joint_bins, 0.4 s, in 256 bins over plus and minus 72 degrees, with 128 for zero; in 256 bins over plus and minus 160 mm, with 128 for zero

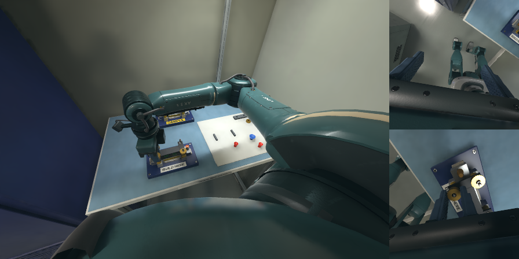R joints 78 31 -83 113 -99 95 -160, 386 -80 86, 0 -1 -100, 88 -48 1, 24. L joints 148 55 -109 121 -48 99 -116, 300 217 337, 0 0 -100, 0 -100 0, 110. Torso joints 452. Base. Head -34 46. Camera 96 -46 478, 58 -40 -71, -57 -82 0

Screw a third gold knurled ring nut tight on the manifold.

126 128 127 128 126 126 128 1 128 128 128 128 128 128 128 255 128 128 128 128 128 128
